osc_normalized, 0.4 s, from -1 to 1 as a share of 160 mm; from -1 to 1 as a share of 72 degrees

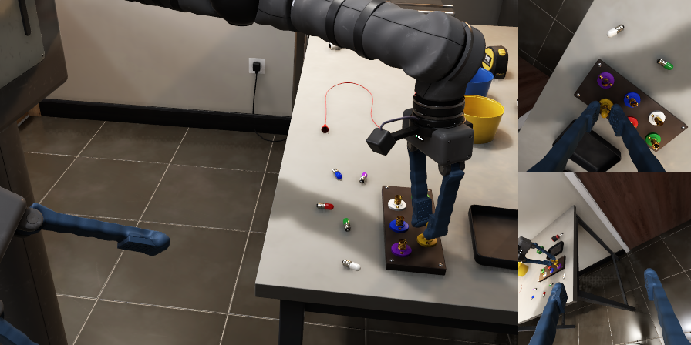R 438 -369 171, 75 28 -60, 1 -91 -42, 124. L 717 7 45, 10 -3 -99, -51 85 -8, 16. Camera 624 -707 547, -18 83 -53, 98 22 1

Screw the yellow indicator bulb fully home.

[0.000, 0.000, 0.000, 0.000, 0.000, 0.000, -1.00, 0.002, 0.000, 0.001, -0.055, 0.017, 0.570, 0.74]
